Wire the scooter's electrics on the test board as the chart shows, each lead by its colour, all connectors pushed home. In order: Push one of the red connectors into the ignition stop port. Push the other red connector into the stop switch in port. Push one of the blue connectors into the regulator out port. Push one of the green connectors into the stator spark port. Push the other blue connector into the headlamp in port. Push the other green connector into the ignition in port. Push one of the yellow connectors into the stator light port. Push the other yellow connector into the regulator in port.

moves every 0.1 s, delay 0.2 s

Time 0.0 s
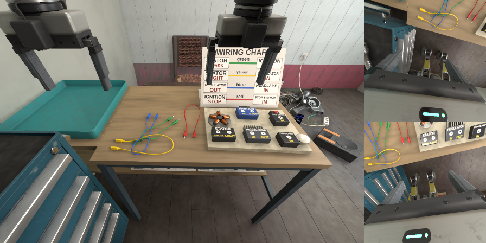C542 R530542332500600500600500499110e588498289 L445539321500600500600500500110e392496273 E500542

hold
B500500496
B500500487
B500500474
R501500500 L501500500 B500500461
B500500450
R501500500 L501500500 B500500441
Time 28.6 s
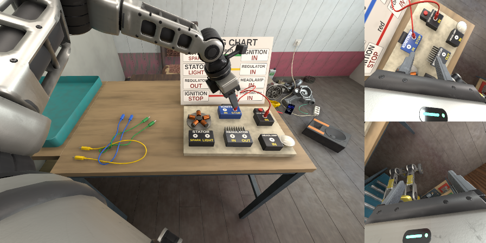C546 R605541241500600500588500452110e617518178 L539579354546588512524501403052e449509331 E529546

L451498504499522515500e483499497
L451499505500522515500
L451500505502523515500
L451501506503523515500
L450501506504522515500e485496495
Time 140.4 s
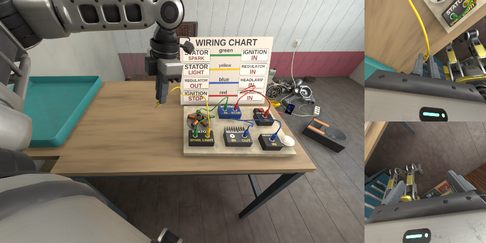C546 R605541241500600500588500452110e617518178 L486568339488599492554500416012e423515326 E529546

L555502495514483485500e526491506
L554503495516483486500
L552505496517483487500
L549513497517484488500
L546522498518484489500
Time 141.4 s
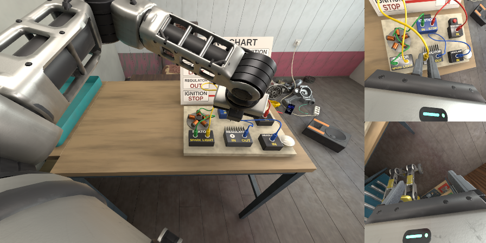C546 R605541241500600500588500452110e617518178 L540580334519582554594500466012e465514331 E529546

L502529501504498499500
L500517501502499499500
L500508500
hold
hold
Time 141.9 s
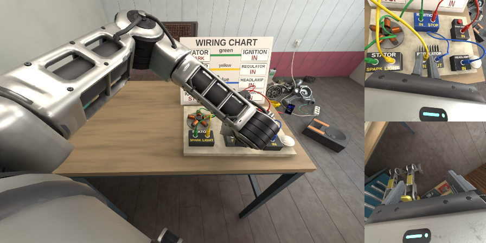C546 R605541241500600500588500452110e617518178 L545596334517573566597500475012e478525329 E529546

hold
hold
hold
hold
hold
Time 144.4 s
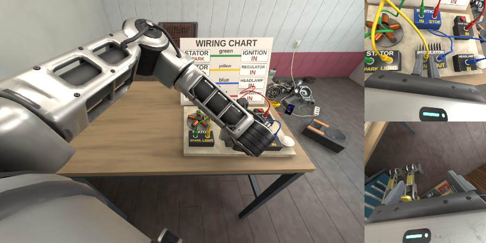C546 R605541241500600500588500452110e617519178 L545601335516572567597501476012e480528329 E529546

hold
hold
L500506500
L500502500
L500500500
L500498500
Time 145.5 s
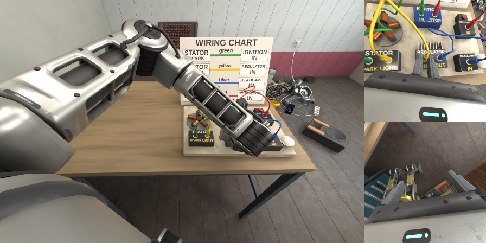C546 R605541241500600500588500452110e617518178 L545602335516573566597501475012e480528329 E529546

hold
hold
hold
L498496496
L496487488
L496476484500500500540
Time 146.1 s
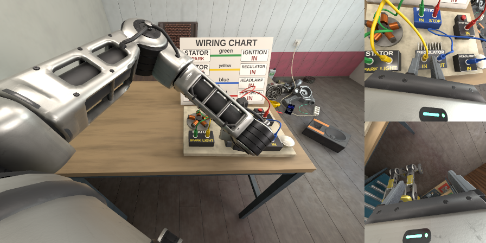C546 R605541241500600500588500452110e617518178 L545601335516573566597501475026e479528329 E529546

L496466484500500500540e499479498
L496459488499500500540e495474498
L494456495498500500513e488472499
L488458500497500501500
L478463503494500502500
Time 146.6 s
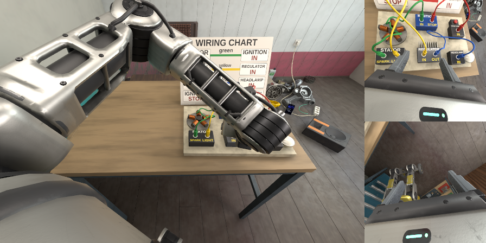C546 R605541241500600500588500452110e617518178 L543586328517574566597500475078e478519328 E529546

L469469504491499503500
L464473504490499503500
L466477504490500502500
L472482503491500502500
L482489502494500502500
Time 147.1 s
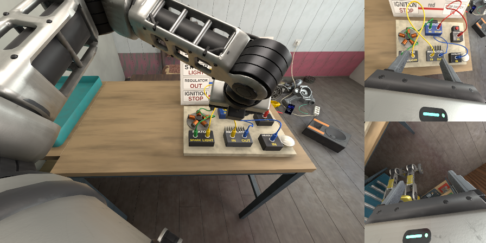C546 R605541241500600500588500452110e617518178 L530567329514582556597500476080e459508330 E529546

L492495501
hold
hold
hold
hold
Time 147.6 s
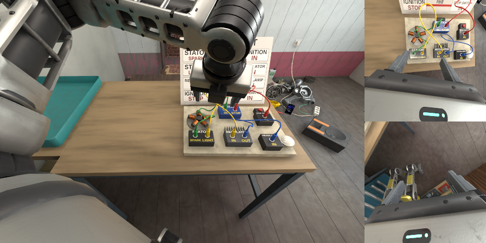C546 R605541241500600500588500452110e617518178 L521561330512587548597500475080e448507330 E529546

hold
hold
hold
hold
hold
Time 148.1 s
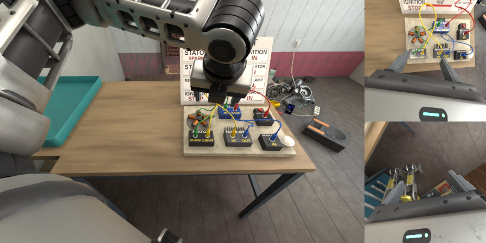C546 R605541241500600500588500452110e617518178 L521561330512587548597500475080e448507330 E529546

hold
hold
hold
hold
hold
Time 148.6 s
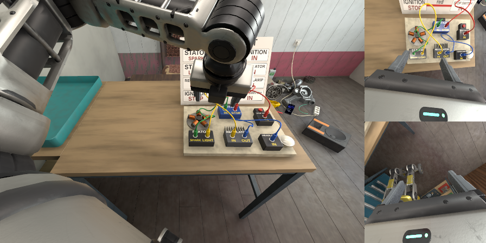C546 R605541241500600500588500452110e617518178 L521561330512587548597500475080e448507330 E529546

done
